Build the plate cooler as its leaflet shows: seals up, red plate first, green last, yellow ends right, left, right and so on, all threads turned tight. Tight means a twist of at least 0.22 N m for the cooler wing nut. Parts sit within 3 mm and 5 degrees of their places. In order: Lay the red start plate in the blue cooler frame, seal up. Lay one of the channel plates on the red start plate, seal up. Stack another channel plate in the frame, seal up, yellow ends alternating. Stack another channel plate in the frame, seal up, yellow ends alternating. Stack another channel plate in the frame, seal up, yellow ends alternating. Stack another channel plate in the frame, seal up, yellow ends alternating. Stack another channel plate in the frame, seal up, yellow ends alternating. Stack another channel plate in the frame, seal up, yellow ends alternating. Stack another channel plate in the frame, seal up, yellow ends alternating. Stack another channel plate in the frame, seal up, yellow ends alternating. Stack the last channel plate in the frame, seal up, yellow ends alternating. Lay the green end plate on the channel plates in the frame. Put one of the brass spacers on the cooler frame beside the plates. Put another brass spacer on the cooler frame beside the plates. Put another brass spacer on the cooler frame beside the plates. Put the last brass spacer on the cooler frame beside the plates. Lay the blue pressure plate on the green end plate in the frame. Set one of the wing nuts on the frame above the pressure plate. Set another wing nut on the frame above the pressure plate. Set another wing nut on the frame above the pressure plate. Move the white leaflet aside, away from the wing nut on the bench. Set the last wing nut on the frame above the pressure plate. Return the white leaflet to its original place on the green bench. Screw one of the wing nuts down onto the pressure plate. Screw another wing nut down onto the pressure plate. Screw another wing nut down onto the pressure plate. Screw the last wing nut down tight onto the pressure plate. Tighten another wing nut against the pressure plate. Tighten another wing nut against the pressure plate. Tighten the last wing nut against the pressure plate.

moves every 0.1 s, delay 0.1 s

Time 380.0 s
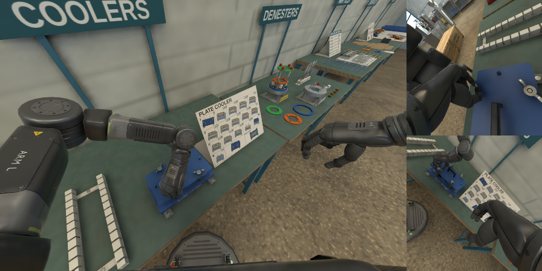C546 R576579301500600500425500566036t515521624i523572625m506572625r490540566l479539560e633553224 L469629302500600500542500591010t521470624i515434625m507456572r490459564l479460558e414553310 E497546

L497500500500507500500m500500501
L497500501501507500500r500501501
L497500501501507500500
L497500501500507500500
L497500501500507500500
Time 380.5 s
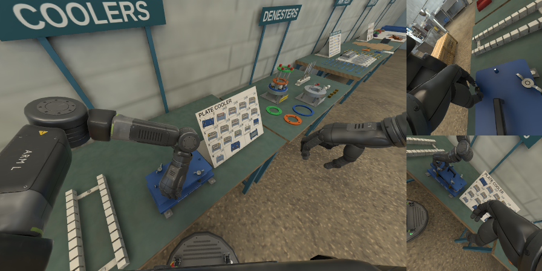C546 R576580301500600500425500566036t515521624i523572625m506572625r490540566l479539560e633553224 L469630302500600500552500585010t521470624i515434625m507457573r490460565l479460558e415553310 E497546

L497500501500507501500
L497500501500507501500
L497500501500508500500
L496500501501508500500
L496500501501507500500
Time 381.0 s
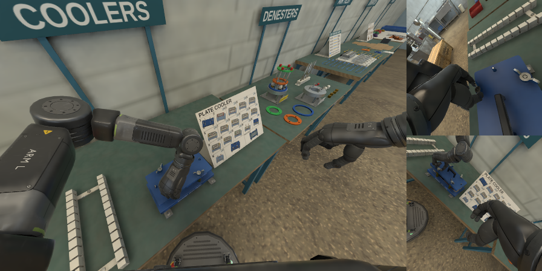C546 R576580302500600500425500567036t515521624i523572625m506572625r490540566l479539560e633553224 L469630302500600500562500579010t522470624i515434625m507457573r490460565l479460558e417553311 E497546

L497500502500507500500
L497500502500507500500
L498500501500499500500
L498500501500497500500
hold
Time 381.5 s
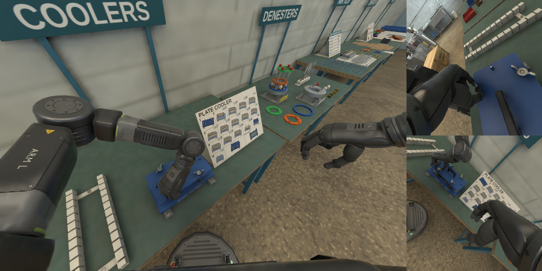C546 R576580302500600500425500567036t515521624i523572625m506572625r490540566l479539560e633553224 L469630302500600500567500574010t523470624i515434625m507457573r490460565l479460558e418553311 E497546

hold
hold
L499500500500500500500
hold
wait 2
L499499500500500500500
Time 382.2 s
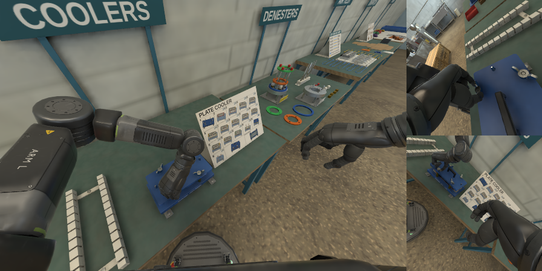C546 R576580301500600500425500566036t515521624i523572625m506572625r490540566l479539560e633553224 L469630302500600499566500575010t522470624i515434625m507457573r490460565l479460558e419553311 E497546

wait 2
L499500500
hold
L499499500500499500500t493503500l500500501
L498499500500496500500t493504500i500499500
L498498500500490500500t493505500i500497500m499500501r500500501
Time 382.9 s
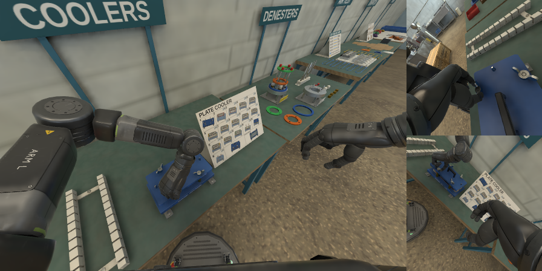C546 R576580301500600500425500567036t515521624i523572625m506572625r490540566l479539560e633553224 L469630302500600499563500578011t521471624i515434625m507457573r490460565l479461559e418554311 E497546

L498496500500482500500t493506501
L498490500500479500500i500497500
L499483501500481499500t495504500
L500479506501480499500t498501500e487487494
L501482513500474500500t500500499e487490494
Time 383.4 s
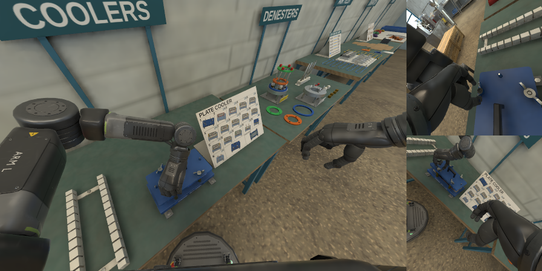C546 R576580301500600500425500566036t515521624i523572625m506572625r490540566l479539560e633553224 L469625302501600500536500593019t514477624i515430625m506457574r490460566l479460559e412553309 E497546

L502487519500466500500t501499500e485494493
L502491522500460500500
L502493524500457500500
L502496524500456499500e478501488
L503497524500456499500e478498487
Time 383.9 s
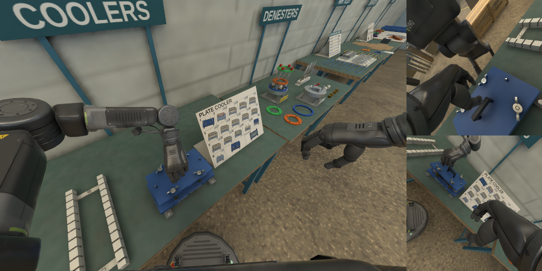C546 R576580301500600500425500566036t515521624i523572625m506572625r490540566l479539560e633553224 L471619314500600500460500592018t514476624i515430625m506457574r490460566l479460559e400550303 E497546

L503498524500456500500e481498488
L503500524500456500500e481496487
L502500524501456500500
L502500524501456500500
L503500523501456500500e489487490
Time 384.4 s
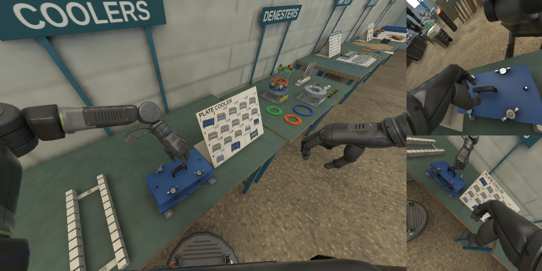C546 R577580301500600500425500567036t515521624i523572625m506572625r490540566l479539560e633553224 L473619326499600500409500541018t514476624i515430625m506457574r490460566l479460559e393549298 E497546

L503501523501457500500e496480494
L503502523501458500500e502473497
L503504521501461500500e512467502
L503505517501468500500e520462505
L502506513501474500500e533456508
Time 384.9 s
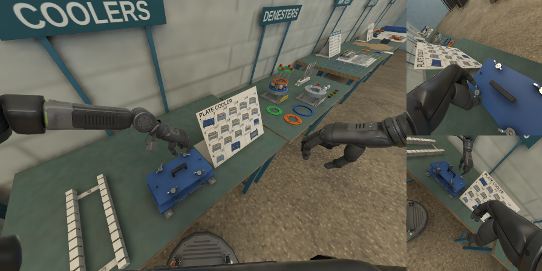C546 R577580302500600500425500567036t515521624i523572625m506572625r490540566l479539560e634553224 L475620339500600499406499466018t515476624i515430625m506457574r490460566l479460559e393538296 E497546

L501507511501478500500
L500509508501484500500e537469508
L499513504500491500500e510502506
L498515504500493500500e489524505
L497513504e485526503
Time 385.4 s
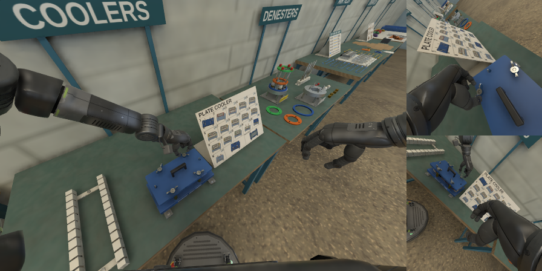C546 R576580301500600500425500567036t515521624i523572625m506572625r490540566l479539560e633553224 L475626343500600500420499440018t515476624i515430625m506457574r490460566l479460559e407523300 E497546

L498510502e489521502
L500507500
hold
L500499499
hold
